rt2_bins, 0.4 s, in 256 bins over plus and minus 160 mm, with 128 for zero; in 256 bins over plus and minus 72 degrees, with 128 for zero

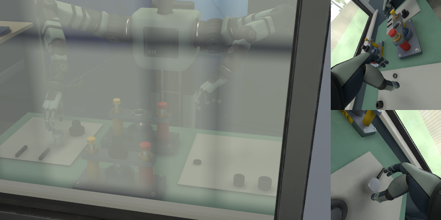R 529 -295 86, -1 0 -100, 100 -1 -1, 65, tips 13 0 104, 20 78 105, 5 78 105, -8 34 55. L 451 246 172, 0 0 -100, -59 81 0, 56, tips 12 -5 105, 20 -73 105, 5 -73 105, -9 -34 55. Base. Camera 1944 450 844, -88 -21 -42, -23 97 -1

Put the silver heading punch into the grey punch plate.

0 128 128 125 128 128 128 50 128 128 128 128 128 128 128 128 128 128 128 128 128 128 128 128 128 128 77 128 128 128 128 128 128 128 128 128 128 128 128 128 128 128
